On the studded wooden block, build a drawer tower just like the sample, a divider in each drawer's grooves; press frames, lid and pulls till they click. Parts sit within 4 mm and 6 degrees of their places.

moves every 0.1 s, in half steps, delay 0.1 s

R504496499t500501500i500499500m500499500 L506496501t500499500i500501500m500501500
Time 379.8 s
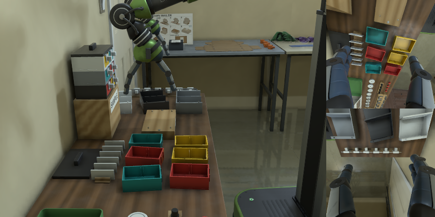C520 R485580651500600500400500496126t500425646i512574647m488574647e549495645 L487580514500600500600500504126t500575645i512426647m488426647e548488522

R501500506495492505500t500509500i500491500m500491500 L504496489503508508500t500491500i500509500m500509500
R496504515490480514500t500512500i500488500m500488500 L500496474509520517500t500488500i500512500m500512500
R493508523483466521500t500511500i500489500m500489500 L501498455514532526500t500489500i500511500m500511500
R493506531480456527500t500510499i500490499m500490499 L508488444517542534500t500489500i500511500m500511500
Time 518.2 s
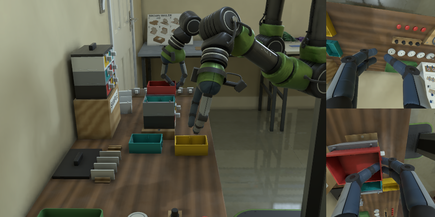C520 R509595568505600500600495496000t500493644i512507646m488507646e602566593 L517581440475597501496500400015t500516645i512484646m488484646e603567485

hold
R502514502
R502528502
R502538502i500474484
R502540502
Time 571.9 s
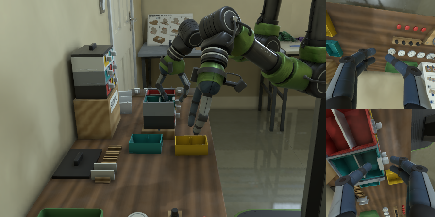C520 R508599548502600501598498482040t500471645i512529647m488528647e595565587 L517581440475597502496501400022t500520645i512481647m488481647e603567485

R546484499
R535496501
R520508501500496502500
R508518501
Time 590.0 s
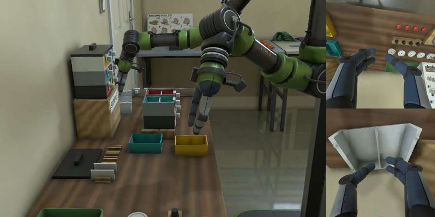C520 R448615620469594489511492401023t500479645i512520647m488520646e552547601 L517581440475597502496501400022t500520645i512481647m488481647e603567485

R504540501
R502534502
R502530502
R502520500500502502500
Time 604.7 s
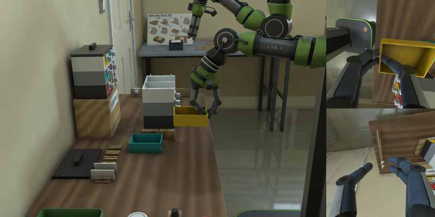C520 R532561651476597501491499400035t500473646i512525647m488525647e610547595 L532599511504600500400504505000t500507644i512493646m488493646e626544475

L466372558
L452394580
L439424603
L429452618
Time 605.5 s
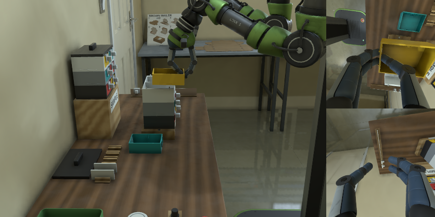C520 R532561651476597501491499400035t500473646i512525647m488525647e610547595 L514575540505600500400505505000t500507644i512493646m488493646e597547490

L471524551500500502500
hold
hold
hold
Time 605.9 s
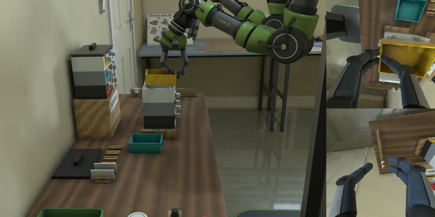C520 R532561652476597501492499400035t500473646i512525647m488525647e610547595 L509579548505600499400505505000t500507644i512493646m488493646e589545496

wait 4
L502498498t500474483
hold
hold
L499500496507504495500
L495500495515508490500
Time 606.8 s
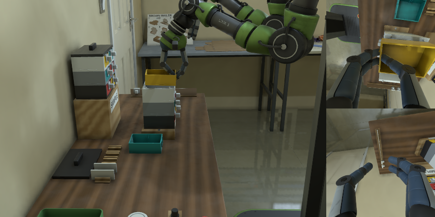C520 R532561652476597501491499400035t500473646i512525647m488525647e610547595 L509579548504600500400505505000t500507644i512493646m488493646e589545496

L495506495
L497510496509504495500
L501512496
L501508494
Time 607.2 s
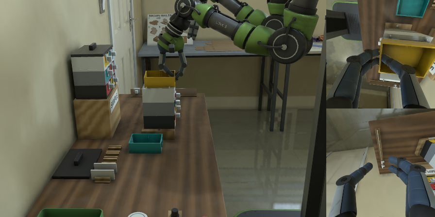C520 R532561651476597501492499400035t500473646i512525647m488525647e610547595 L508580548509599506401509509000t500507644i512493646m488493646e589545495

L502506498492500501500i500525485
L503506504484500500500
L503508506482500501500
L503508504
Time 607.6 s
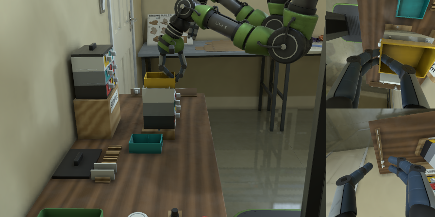C520 R532561652476597501491499400035t500473646i512525647m488525647e610547595 L508581548509600501401509508000t500507644i512493646m488493646e588545496

hold
L502502500
hold
hold
hold
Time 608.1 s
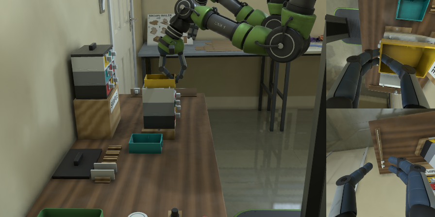C520 R532561651476597501492499400035t500473646i512525647m488525647e610547595 L508582548509600497401509508000t500507644i512493646m488493646e587545497

L502512500
L502526500
L502538498
L502542498
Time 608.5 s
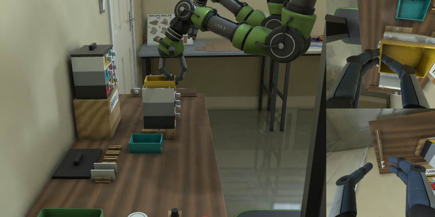C520 R532561652476597501491499400035t500473646i512525647m488525647e610547595 L508585549509600497401509508000t500507644i512493646m488493646e588545497

L502536498
L500528498
L496516499
L492508499
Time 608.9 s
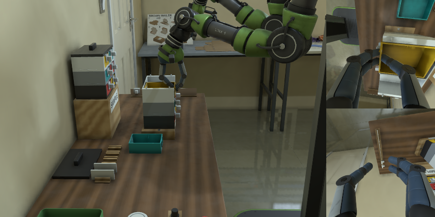C520 R532561651476597501491499400035t500473646i512525647m488525647e610547595 L508590548509600497401509508000t500507644i512493646m488493646e588545497

hold
L496500499
hold
hold
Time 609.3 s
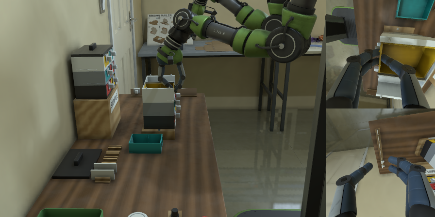C520 R532561652476597501491499400035t500473646i512525647m488525647e610547595 L507591549509600497401509508000t500507644i512493646m488493646e588545497

Lt500474484
hold
Lt500480489i500520489m500519490
Lt500493497i500507497m500507497
L500496498t500501500i500499500m500499500
Lt500502500i500498500m500498500
Lt500503500i500498500m500498500
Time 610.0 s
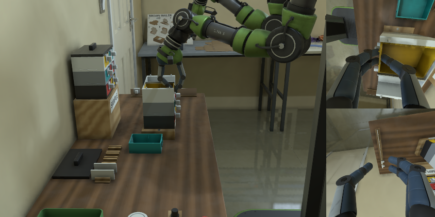C520 R532561652476597501491499400035t500473646i512525647m488525647e610547595 L507591549509600497401509508000t500508644i512491647m488491647e588545497

Lt500504499i500497499m500497499
Lt500509501i500491500m500491500
L502492500t500509501i500490499m500490499
L502482500i500493500m500493500
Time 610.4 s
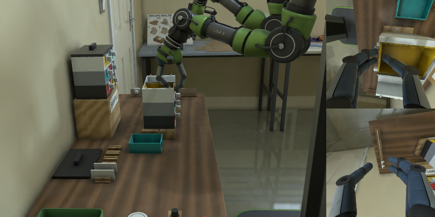C520 R532561652476597501492499400035t500473646i512525647m488525647e610547595 L506591548509600497401509508013t500515644i512485646m488485646e588545497

L502456500i500498500m500498500
L499430494t500502501
L492412475
L484412448500500502500
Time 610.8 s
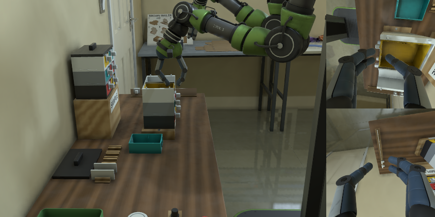C520 R532561652476597501491499400035t500473646i512525647m488525647e610547595 L506584548509600498401509508022t500520645i512480646m488481646e587545497

L475450415
L468498396502500502500
L467552392502500502500
L469588404503500504500
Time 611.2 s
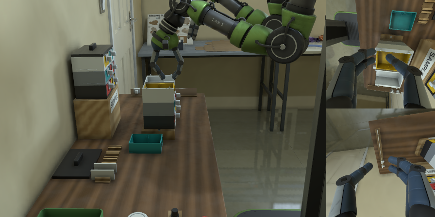C520 R532561652476597501492499400035t500473646i512525647m488525647e610547595 L502577536508600498401508508023t500520646i512481646m488481646e587545495

L475614417501500504500
L479626428
L482632436501500504500
L483632442501500506500
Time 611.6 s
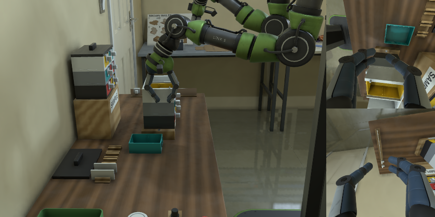C520 R532561651476597501491499400035t500473646i512525647m488525647e610547595 L497595523507600499401507508023t500520646i512481646m488481646e591546490

L489620455
L493602467
L497568480
hold
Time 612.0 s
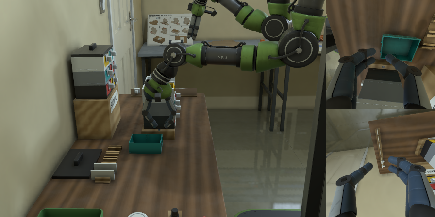C520 R532561651476597501491499400035t500473646i512525647m488525647e610547595 L495613516505600499400505508023t500520646i512481646m488481646e592546489

hold
L502504500
hold
hold
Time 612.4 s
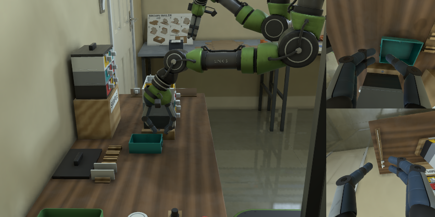C520 R532561651476597501491499400035t500473646i512525647m488525647e610547595 L495616515505600499400505508023t500520646i512481646m488481646e591546489

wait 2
L502516502
L502532502
L502540502
L502538502
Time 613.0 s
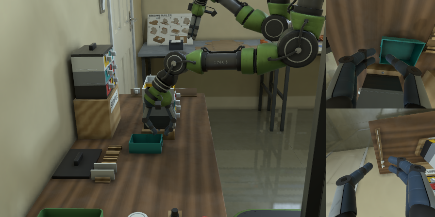C520 R532561651476597501492499400035t500473646i512525647m488525647e610547595 L495618516505600499400505508023t500520646i512481646m488481646e591546489

L502534502
L502530500
L502522500
hold
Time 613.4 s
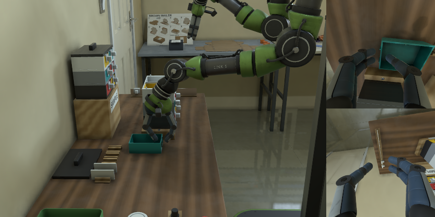C520 R532561651476597501491499400035t500473646i512525647m488525647e610547595 L495624516505600499400505508023t500520646i512481646m488481646e590546489

hold
hold
hold
L502500498t500494500i500504501m500504501
L502502498
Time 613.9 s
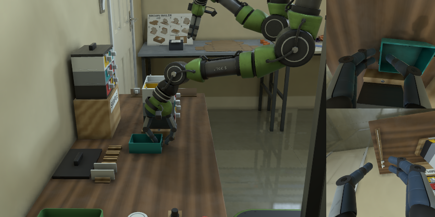C520 R532561651476597501491499400035t500473646i512525647m488525647e610547595 L495626516505600499400505508023t500520646i512481646m488481646e589546490

Lt500494500i500505500m500505500
Lt500494500i500506500m500506500
Lt500494500i500506500m500506500
Lt500494500i500506500m500506500
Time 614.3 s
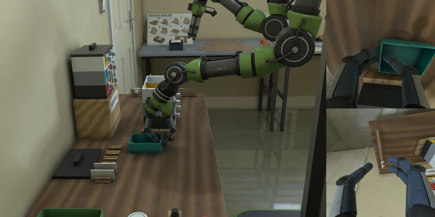C520 R532561651476597501491499400035t500473646i512525647m488525647e610547595 L495626516505600499400505508011t500513646i512486647m488486647e589546490

Lt500494500i500506500m500506500
Lt500499500i500506500m500506500
Lt500493496i500506497m500506497
L502496500t500481489i500515492m500515492
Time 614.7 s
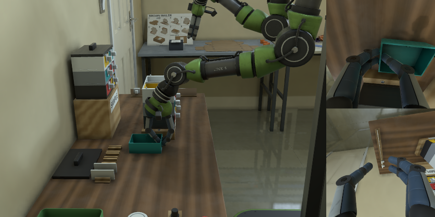C520 R532561651476597501491499400035t500473646i512525647m488525647e610547595 L495626516505600499400505508001t500509647i512491648m488491648e589546490

L502472500t500470480i500522487m500522487
L502440500t500469479i500524486m500524486
L500404500502500502500i500523487
L502380500t500471481
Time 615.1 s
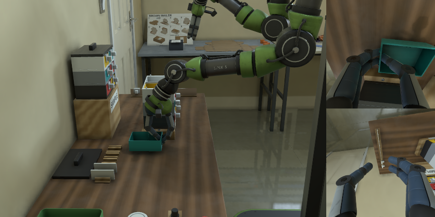C520 R532561651476597501491499400035t500473646i512525647m488525647e610547595 L495623516505600499400505508000t500507644i512493646m488493646e590546489

L502366500
L502360500
L502356500500498500500
L502356502
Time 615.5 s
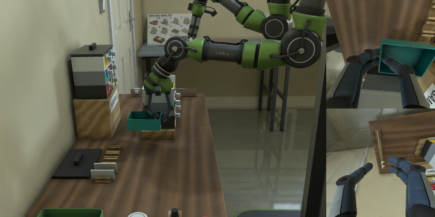C520 R532561651476597501491499400035t500473646i512525647m488525647e610547595 L495603516504600500400504508000t500506644i512493646m488493646e593546488

L507364519
L514378540
L524410575
L532440602
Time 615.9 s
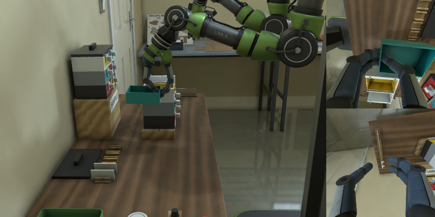C520 R532561651476597501491499400035t500473646i512525647m488525647e610547595 L495582518503600500400503507000t500506644i512493646m488493646e591546489

L537468624
L541484633500498498500
L543494635
L543498637
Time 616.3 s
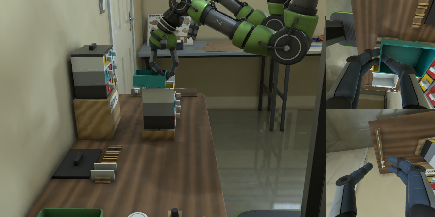C520 R532561651476597501491499400035t500473646i512525647m488525647e610547595 L501575536504600500400504507000t500506644i512493646m488493646e587545494

L541500633
L540502627
L535514608
L527526585
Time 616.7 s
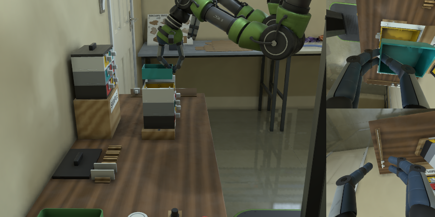C520 R532561652476597501491499400035t500473646i512525647m488525647e610547595 L507575557505600500400505506000t500506644i512493646m488493646e584543502

L518524552
hold
L505504507
hold
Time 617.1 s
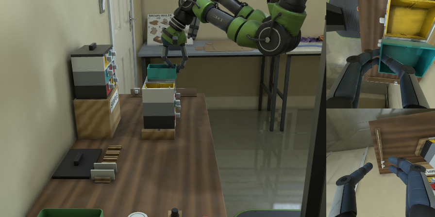C520 R532561652476597501491499400035t500473646i512525647m488525647e610547595 L510578568505600500400505506000t500506644i512493646m488493646e583542506

hold
hold
L499500496510500498500
L495502493518500497500
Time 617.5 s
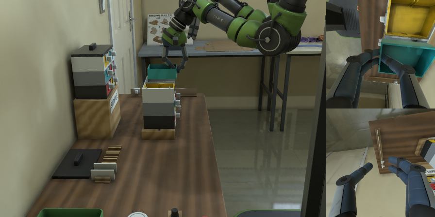C520 R532561652476597501492499400035t500473646i512525647m488525647e610547595 L510579569505600500400505506000t500506644i512493646m488493646e583542506

L495508493518500497500
L497512492
L501512494
L501508494500500500500t500472482m500524486
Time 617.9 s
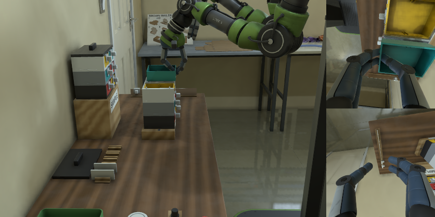C520 R532561651476597501491499400035t500473646i512525647m488525647e610547595 L509580568506599508400506507000t500506644i512493646m488493646e584543504

L502506498490498502500
L502506502482498501500
L503508506484500500500
L503508504
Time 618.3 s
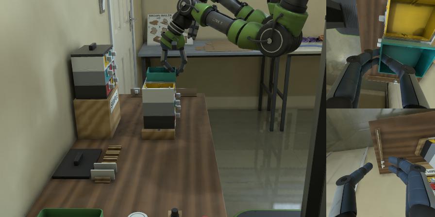C520 R532561652476597501491499400035t500473646i512525647m488525647e610547595 L509581568506600503400506506000t500507644i512493646m488493646e584543505

L502506502496500501500
hold
hold
L502498498
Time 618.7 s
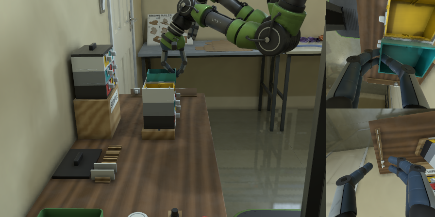C520 R532561652476597501491499400035t500473646i512525647m488525647e610547595 L509583568506600500400506506000t500507644i512493646m488493646e583542506

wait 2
L502512498
L502526498
L502538498
L502540498
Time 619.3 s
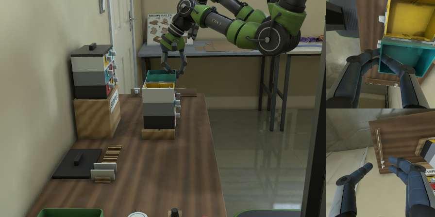C520 R532561652476597501491499400035t500473646i512525647m488525647e610547595 L509584568506600500400506506000t500507644i512493646m488493646e583542506

L502536498
L500528498
L496518499
L492508499
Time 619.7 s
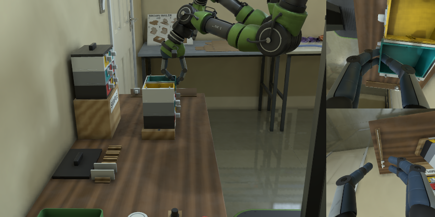C520 R532561652476597501491499400035t500473646i512525647m488525647e610547595 L509590568506600500400506506000t500507644i512493646m488493646e583543506

L492500499
hold
hold
Li500524486
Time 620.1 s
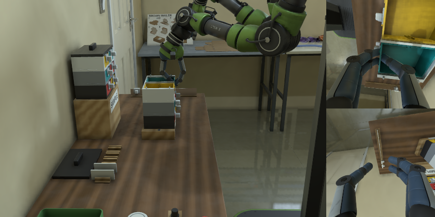C520 R532561652476597501491499400035t500473646i512525647m488525647e610547595 L508591569506600500400506506000t500506644i512493646m488493646e583542506

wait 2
Lt500485493i500513494m500513494
Lt500499500i500501500m500501500
Lt500501500i500499500m500499500
Lt500503500i500498500m500498500
Lt500503499i500497499m500497499
L502498498t500506500i500495500m500495500
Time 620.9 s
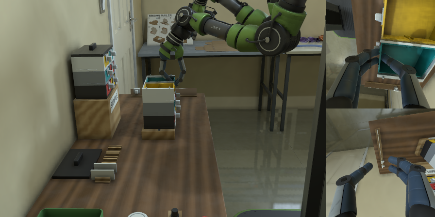C520 R532561652476597501491499400035t500473646i512525647m488525647e610547595 L508591569506600500400506506003t500509645i512490647m488490647e583542506

L502492498t500506501i500494500m500494500
L502480498t500505501i500496500
L502456498m500498500
L499432494500498500500
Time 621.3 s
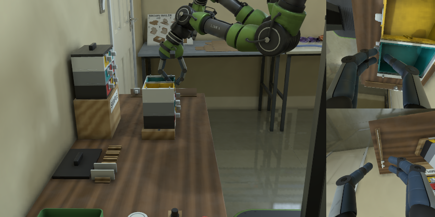C520 R532561652476597501491499400035t500473646i512525647m488525647e610547595 L508590568506600500400506506014t500515645i512484646m488484647e583542506

L488416474500484500500
L472418448500470500500
L453442416500454500500i500501500
L439472394500446500500
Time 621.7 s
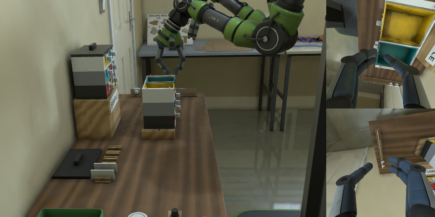C520 R532561652476597501492499400035t500473646i512525647m488525647e610547595 L505578564506600501400506496015t500516645i512484646m488484647e581542507

L430496377500442498500
L427508372500440498500
L427512370498440500500
L427514370498440500500
